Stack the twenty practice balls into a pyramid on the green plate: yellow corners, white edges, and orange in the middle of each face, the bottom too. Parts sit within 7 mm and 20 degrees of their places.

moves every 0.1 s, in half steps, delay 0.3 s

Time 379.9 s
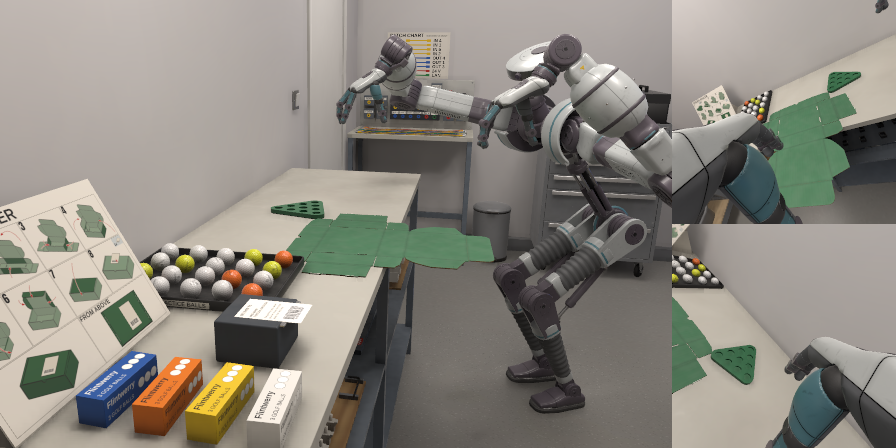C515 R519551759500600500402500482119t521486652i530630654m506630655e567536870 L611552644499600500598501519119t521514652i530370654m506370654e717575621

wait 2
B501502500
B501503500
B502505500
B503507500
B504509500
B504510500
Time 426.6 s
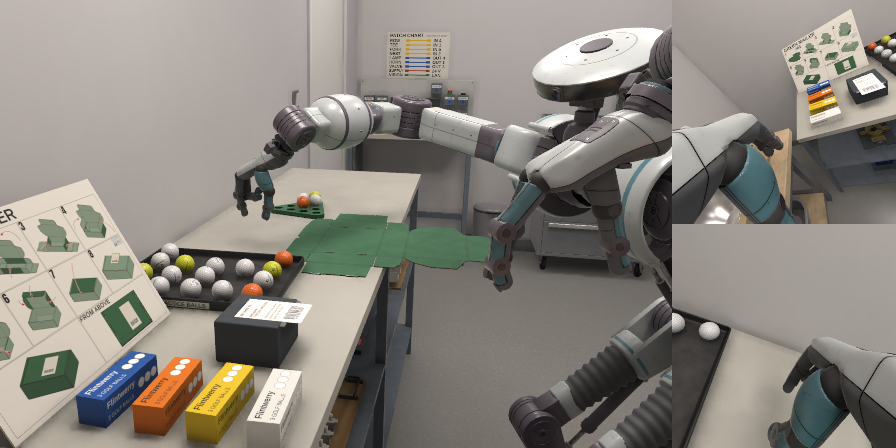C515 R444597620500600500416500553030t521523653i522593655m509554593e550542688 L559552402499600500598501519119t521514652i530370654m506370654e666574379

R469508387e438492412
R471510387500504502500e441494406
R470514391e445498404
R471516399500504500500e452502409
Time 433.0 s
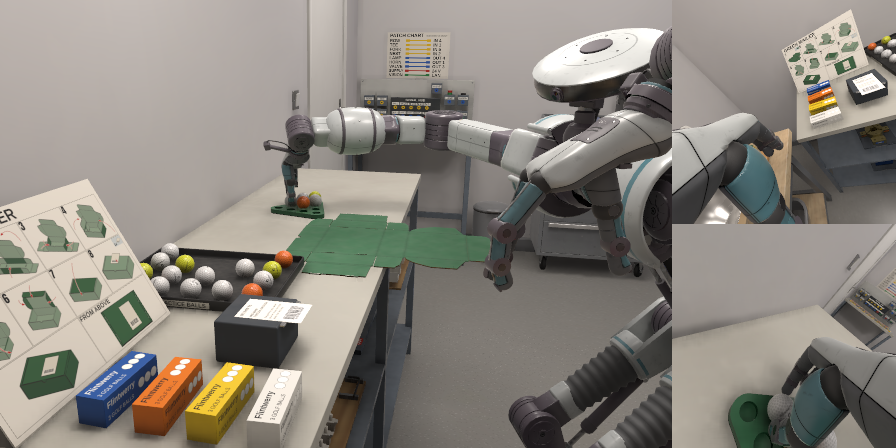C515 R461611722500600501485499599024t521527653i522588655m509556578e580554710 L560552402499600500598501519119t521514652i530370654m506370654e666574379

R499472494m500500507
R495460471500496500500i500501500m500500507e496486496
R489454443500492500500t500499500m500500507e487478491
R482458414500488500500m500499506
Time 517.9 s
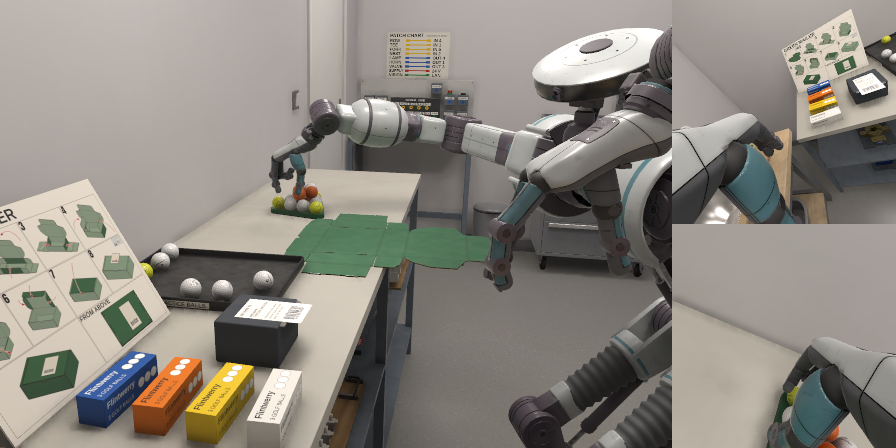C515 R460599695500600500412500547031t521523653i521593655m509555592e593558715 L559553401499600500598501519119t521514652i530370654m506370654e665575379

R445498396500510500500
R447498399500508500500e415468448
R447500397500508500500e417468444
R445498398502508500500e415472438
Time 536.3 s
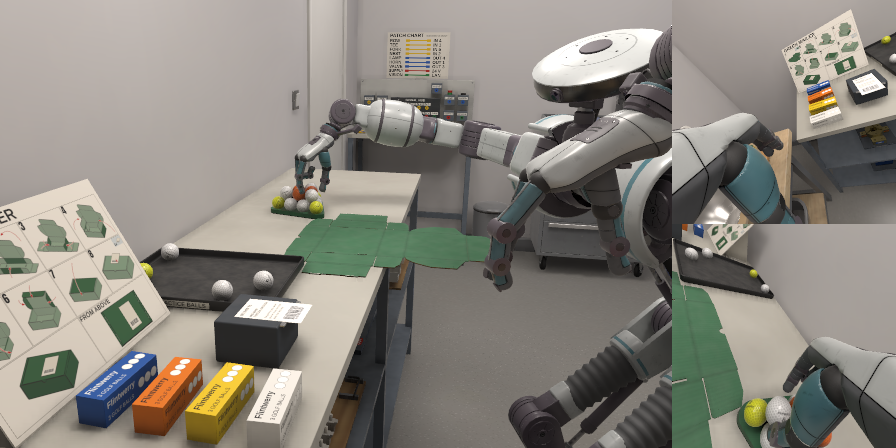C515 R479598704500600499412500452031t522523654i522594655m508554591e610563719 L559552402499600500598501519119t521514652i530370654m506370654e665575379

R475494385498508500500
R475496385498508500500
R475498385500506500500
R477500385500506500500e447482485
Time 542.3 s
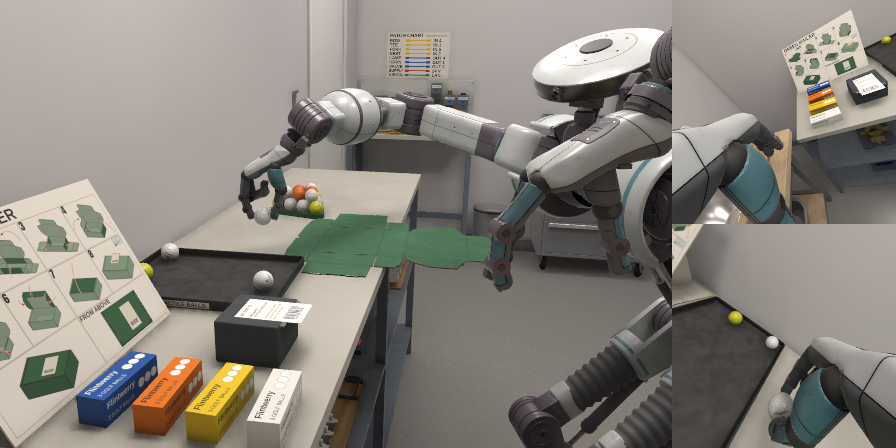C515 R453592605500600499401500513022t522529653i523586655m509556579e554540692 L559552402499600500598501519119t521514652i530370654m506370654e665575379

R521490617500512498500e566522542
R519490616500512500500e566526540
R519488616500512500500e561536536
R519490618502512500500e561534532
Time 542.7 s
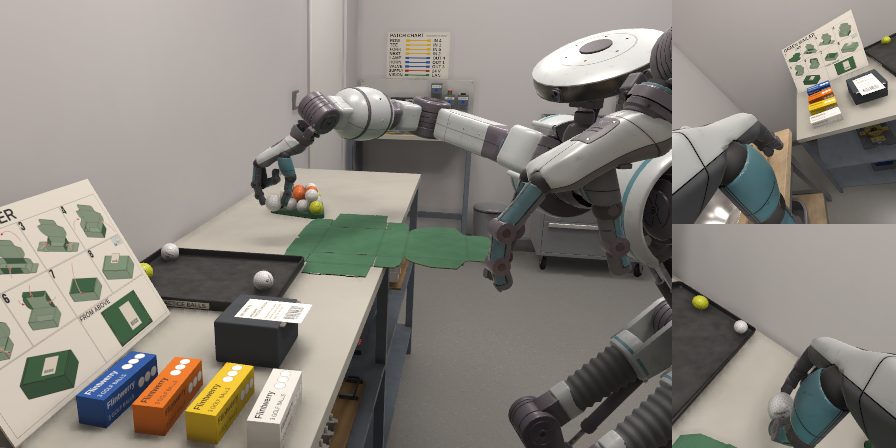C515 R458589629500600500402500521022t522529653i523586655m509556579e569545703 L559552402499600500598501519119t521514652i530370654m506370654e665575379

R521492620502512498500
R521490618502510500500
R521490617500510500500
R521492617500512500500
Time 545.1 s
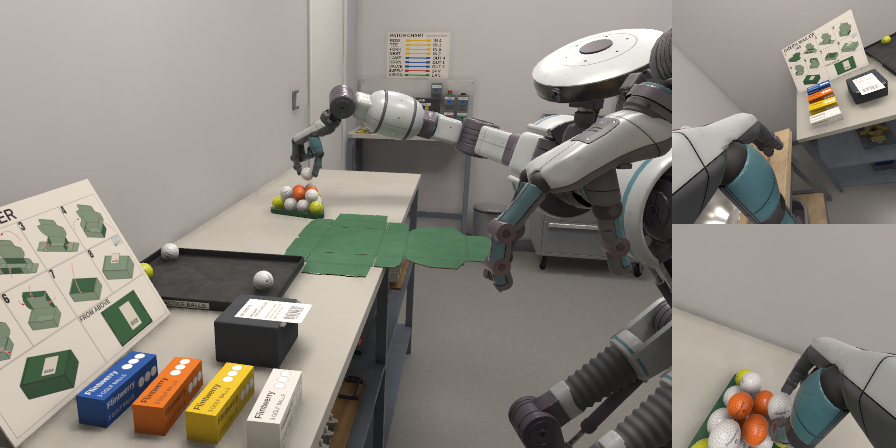C515 R474590723500600500414500551023t522528653i522586655m509556579e609562719 L559553402499600500598501519119t521514652i530370654m506370654e665575379

R500502500t500497500i500503500
Rt500495500i499506500m500499504
R500498500t500496500i499506499m500500507
R500488498i499503500m500500507
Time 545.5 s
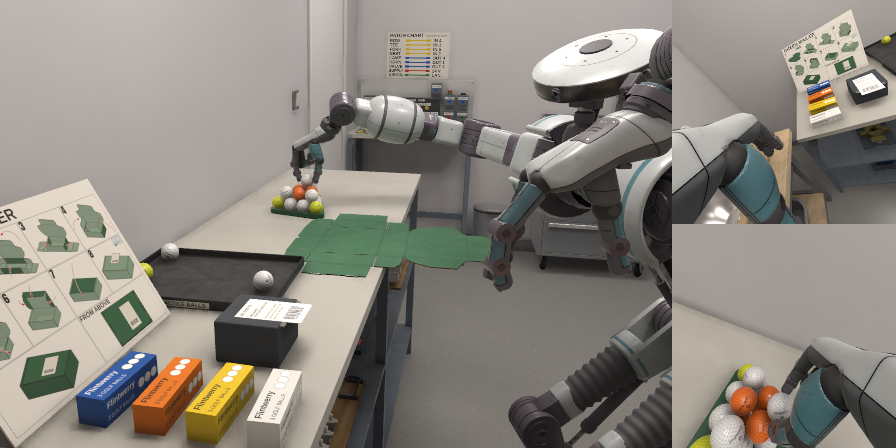C515 R474594723500600500414500551025t522527654i523588655m509556579e610562719 L559552402499600500598501519119t521514652i530370654m506370654e665575379

R499478490m500500508
R496482459i500499500m500500506
R495492425500502500500m500499506
R493502399500506498500m500500502
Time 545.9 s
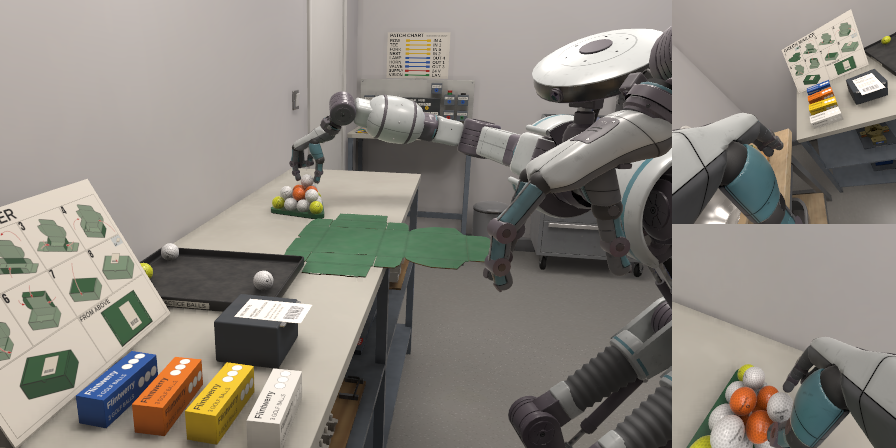C515 R474594723500600500414500552032t522523654i522594655m509555585e610562719 L559552402499600500598501519119t521514652i530370654m506370654e665575379

R492504389500506498500m500500502
R491506385500506500500m500500501
R491506385500506500500
R491506385500508500500
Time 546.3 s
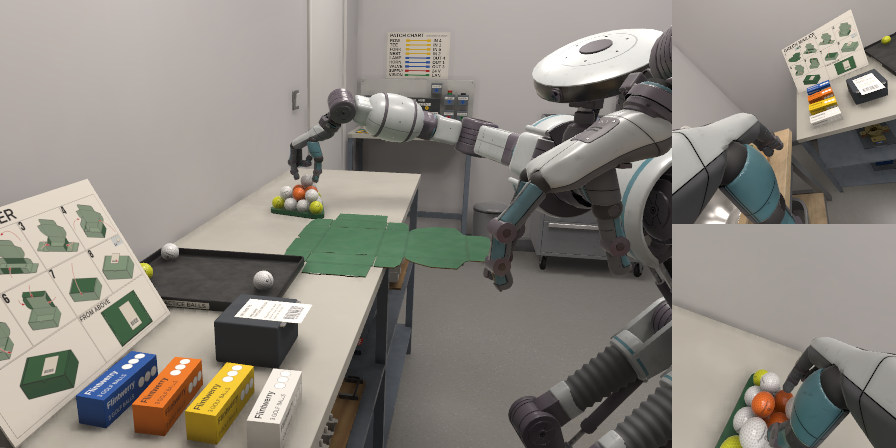C515 R474591710500600500415500553031t522522654i522593655m509554592e607561719 L560552402499600500598501519119t521514652i530370654m506370654e665575379

R491504385500506498500
R491506385500506498500e440478480 Le500502498
R491506385498506498500
R491504379498508500500
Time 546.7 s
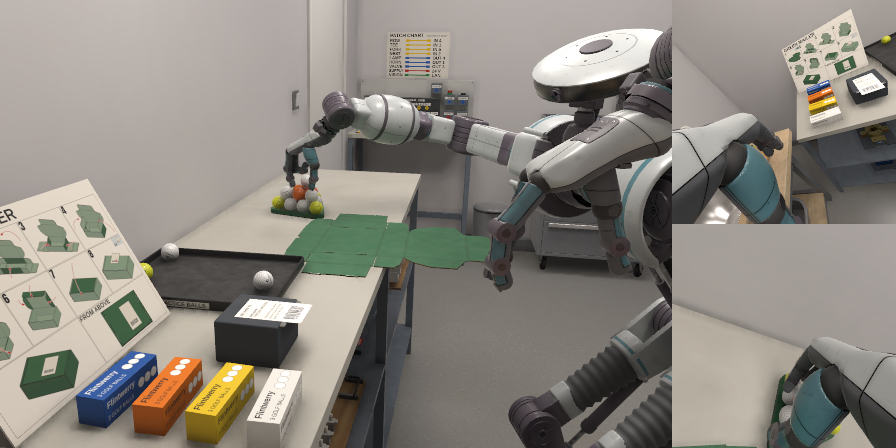C515 R472592687499600500418499557031t522522654i522593655m509554593e599559717 L560552402499600500598501519119t521514652i530370654m506370654e665575379

R490504372500506500500
R491508385500506498500
R491508385500506498500
R491508385500508498500
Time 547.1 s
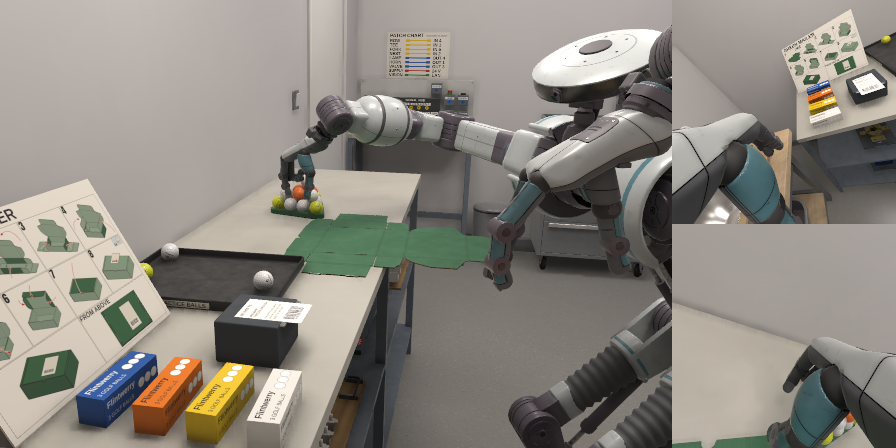C515 R470593664499600500421500561031t522522654i522593655m509554593e586555713 L560552402499600500598501519119t521514652i530370654m506370654e665575379

R491506385500506500500e417476448
R491506385500506500500e419472444
R493506385500506500500e417476438
R493510385500508498500e416480432
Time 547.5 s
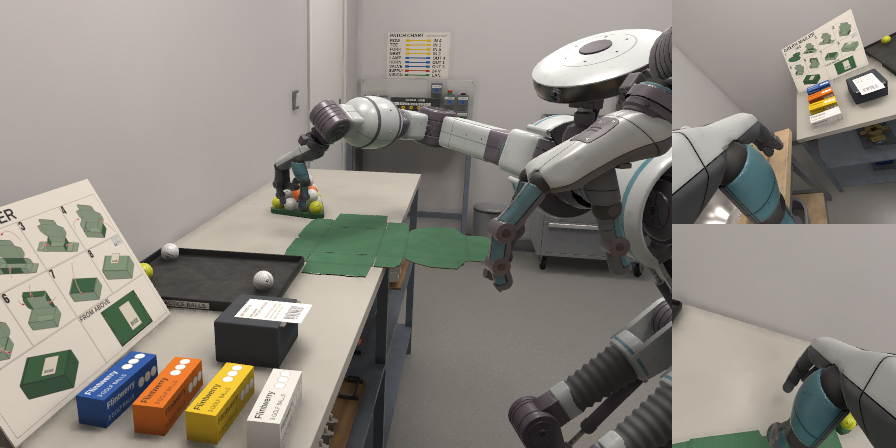C515 R468595641500600500424500565031t522522654i522593655m509554593e570551705 L559552402499600500598501519119t521514652i530370654m506370654e665575379

R491508385498506500500e419480426
R491508385498506500500
R491506385500506500500
R491508385500506498500e422490408
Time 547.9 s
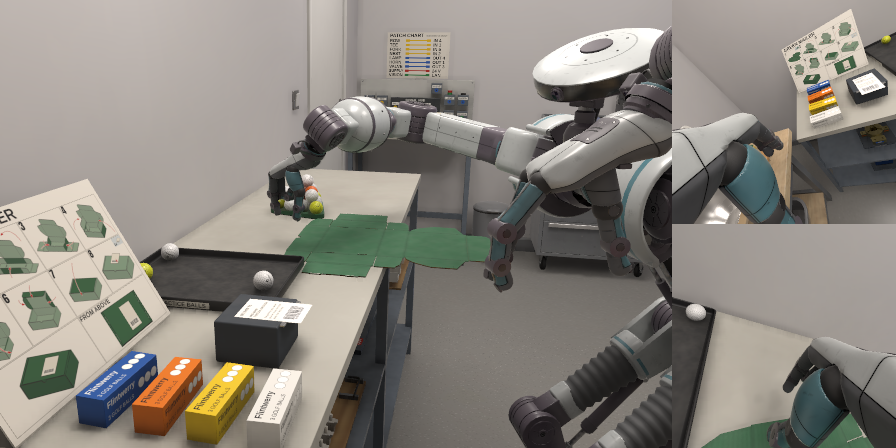C515 R466596618500600501427499568031t522522654i522593655m509554593e554546692 L560552402499600500598501519119t521514652i530370654m506370654e665575379

R491510385500506498500e428488407
R491512387500506500500e435488405
R493512385500506500500e441480402
R491510387500506500500e448460395
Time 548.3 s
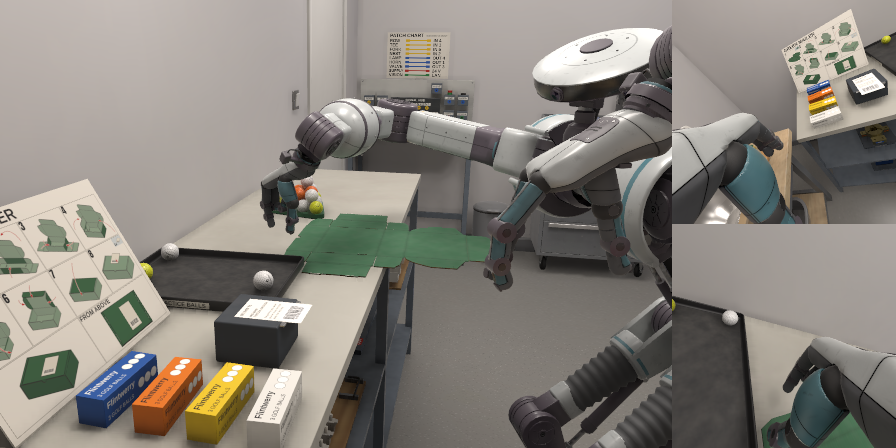C515 R464598594500600500430500571031t522522654i522593655m509554593e538544676 L560552402499600500598501519119t521514652i530370654m506370654e665575379

R493510387500508500500e456444389
R492512391500508502500e460460390
R493514399500506502500e467472398
R494516419498504500500e478472416
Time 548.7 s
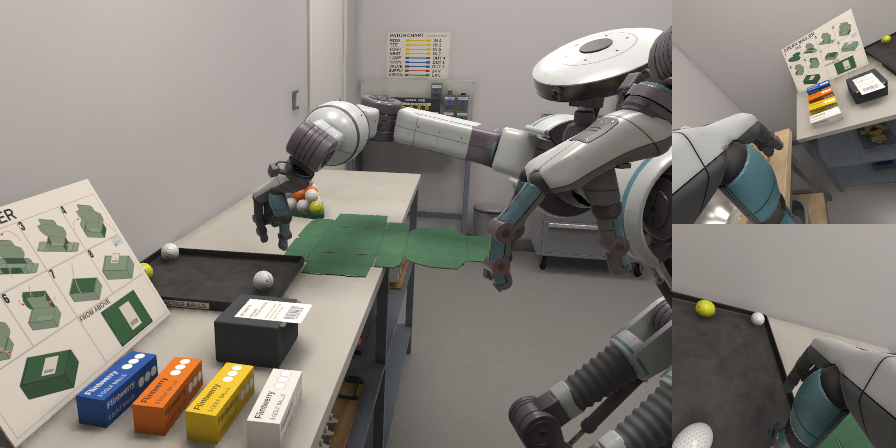C515 R462600571501600500433500575031t522522654i522593655m509554593e525539656 L559552402499600500598500519119t521514652i530370654m506370654e665575379

R495516443498504500500e486478436
R497510472
R499504490
hold
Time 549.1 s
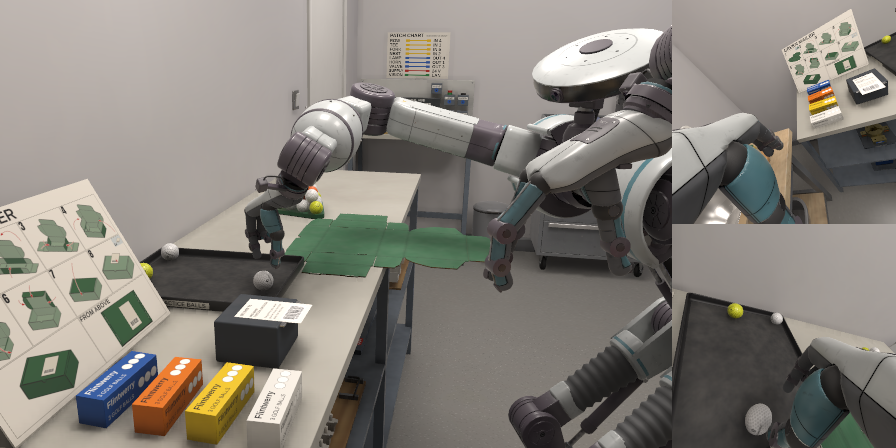C515 R460603551500600501437500578031t522522654i522593655m509554593e519531635 L559553401499600500598501519119t521514652i530370654m506370654e665575379

R500500500500500500500
hold
R500512500
R498534500
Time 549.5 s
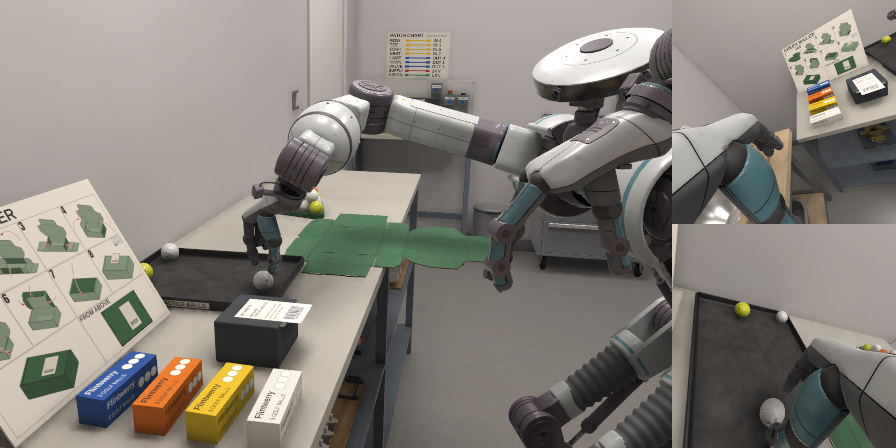C515 R460605547500600500438500578031t522522654i522593655m509554593e518531631 L559552402499600500598501519119t521514652i530370654m506370654e665575379

R496544500t500504500i501496500
R498536500t500508500i501492500
R500520498t500511500i501490500
Rt500501500i500498500
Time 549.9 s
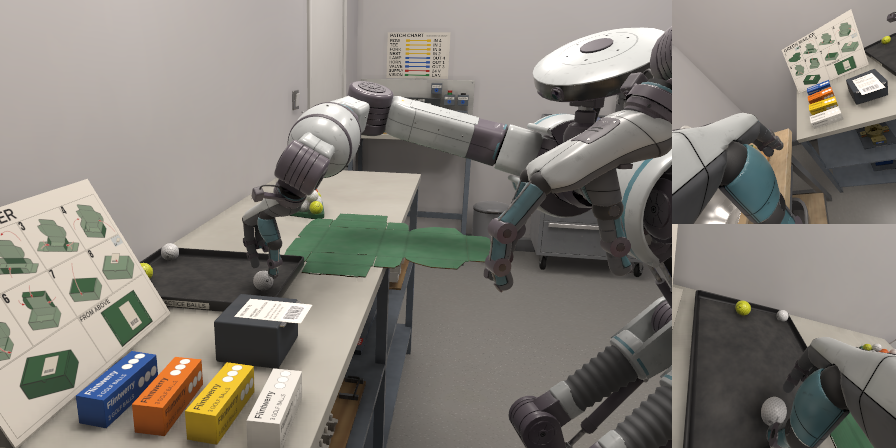C515 R460607547500600500438500578031t522522654i522593655m509554593e517532631 L560552401499600500598501519119t521514652i530370654m506370654e665575379

R500502500t500504499i500496499m500500499
Rt500508498i501491498m500499496
R498494502t500510498i501490498
R500480500t501510498m500500496
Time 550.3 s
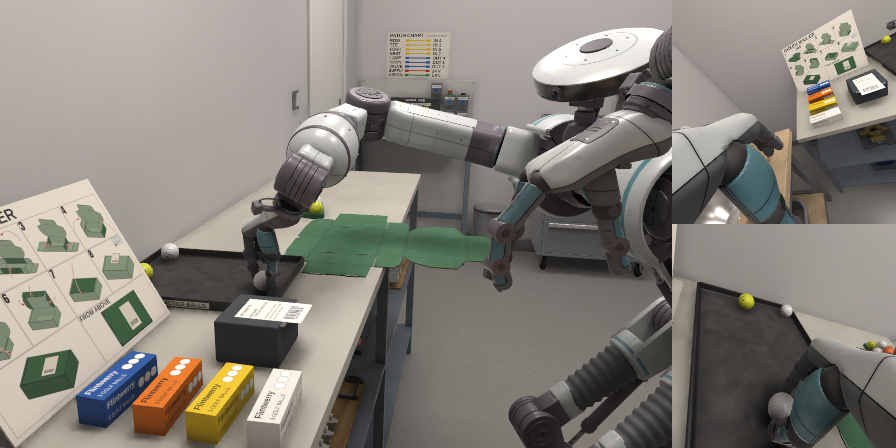C515 R460612547500600500438500578022t522528654i522588655m509554593e516535630 L559552402499600500598501519119t521514652i530370654m506370654e665575379

R500464518t501511498i501489498m500500496e510476517
R503456549500498502500m500500496e522470548
R504454583500496502500m500500496e533472579
R504460607500494500500e541484600
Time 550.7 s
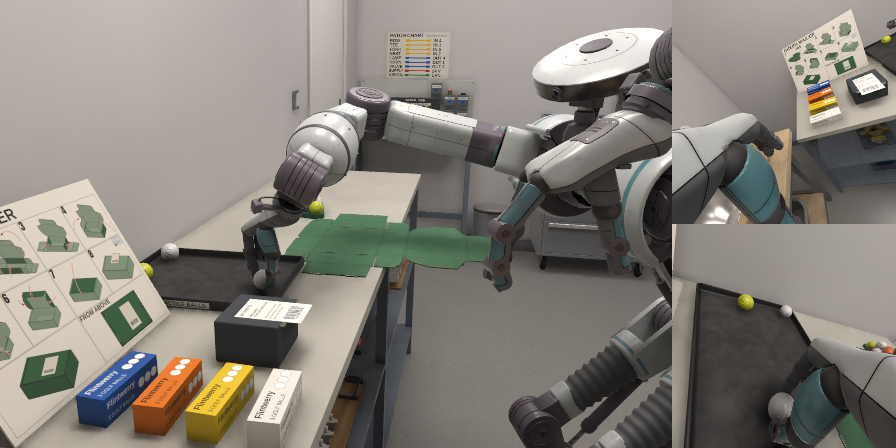C515 R459611547500600500438500578021t521529653i522587655m509554589e517534631 L559553402499600500598501519119t521514652i530370654m506370654e665575379

R501464617500492498500m500500496e548490609
R503472619500490498500e554496610
R503474617500492500500m500500497e558502608
R505476617500492500500m500501498e562506604
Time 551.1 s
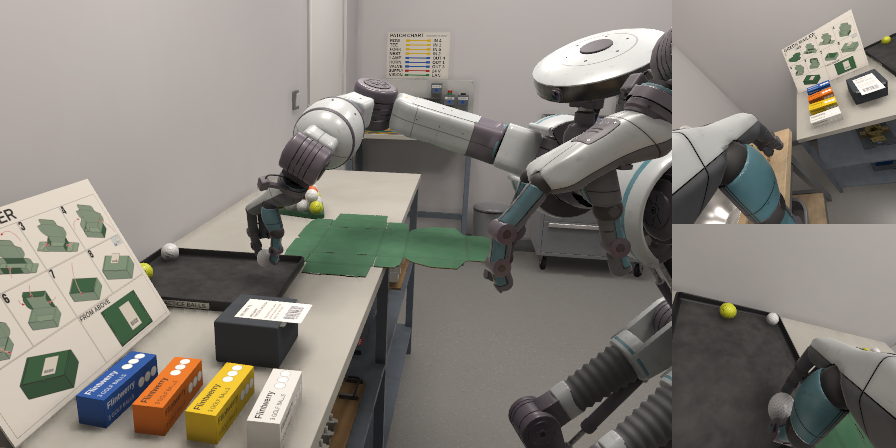C515 R460602561499600500436499577021t521529653i522586655m509554584e522529644 L560552401499600500598501519119t521514652i530370654m506370654e665575379

R503476619500492500500e567508601
R505480621500492498500e569512595
R503478619500492500500e574518593
R503480619500492500500e576520588
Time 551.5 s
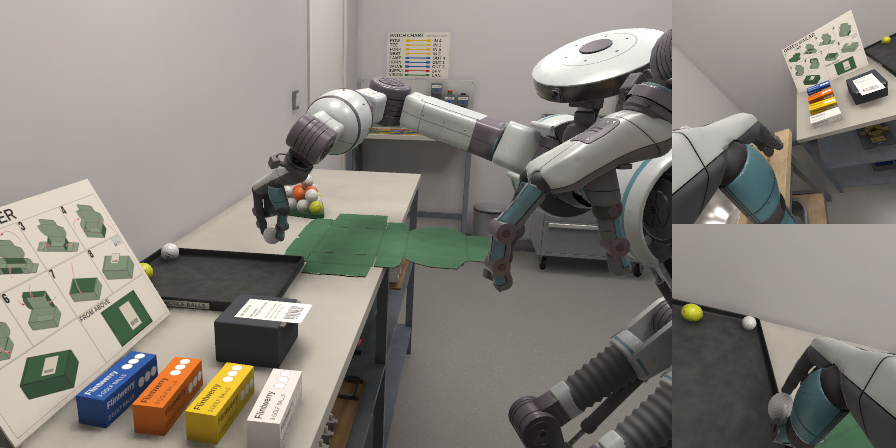C515 R461597585499600500431500572021t521529653i522586655m509554580e534529666 L559552401499600500598501519119t521514652i530370654m506370654e665575379

R503480619502490500500e579520582
R503482619502490500500e577536578
R505482619500492500500e575552573
R505486621500492500500e574552565
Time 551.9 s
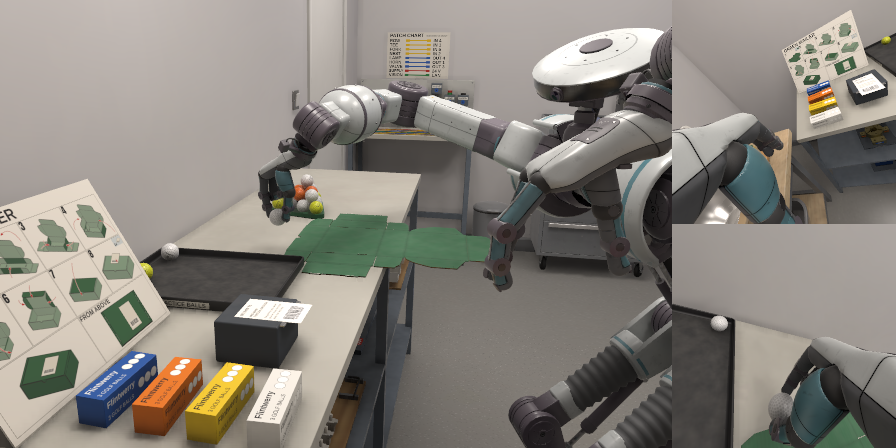C515 R462592609500600500427500568021t521529653i522586655m509555579e549533685 L559553402499600500598501519119t521514652i530370654m506370654e665575379

R503486619500492500500e575548559
R503484619500492502500e574542551
R503484619500492502500
R505484621502492500500
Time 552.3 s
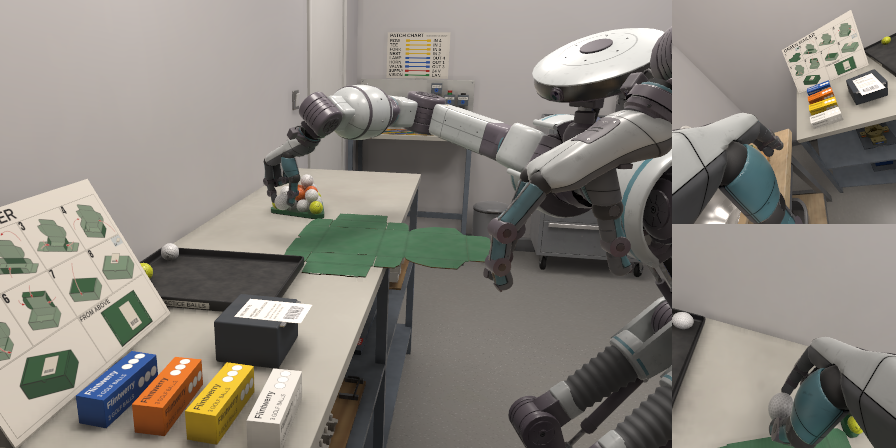C515 R463589633500600500423500563021t521529653i522586655m509555579e564541699 L559552402499600500598501519119t521514652i530370654m506370654e665575379

R503486621502492500500
R503488621500492500500
R503488619500492502500
R503488619500490502500
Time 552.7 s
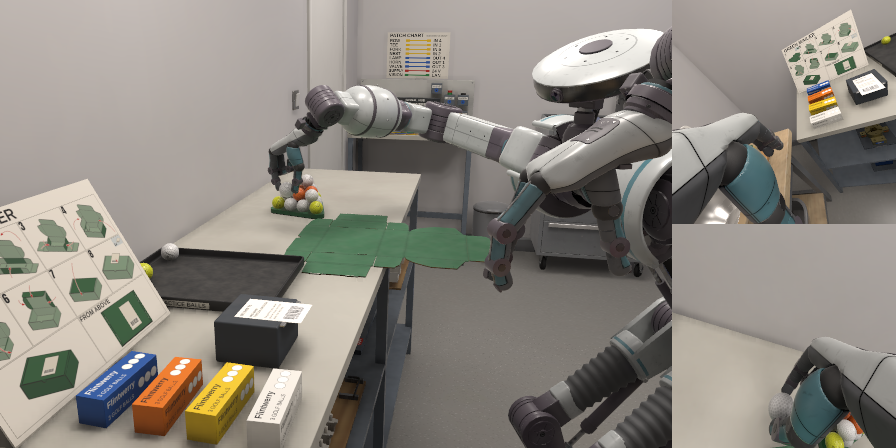C515 R464586657500600500419500558021t521529653i522586655m509555579e578549709 L559552402499600500598501519119t521514652i530370654m506370654e665575379

R505490619500490500500
R505492621500492500500
R503492619502492502500
R503496613502492502500
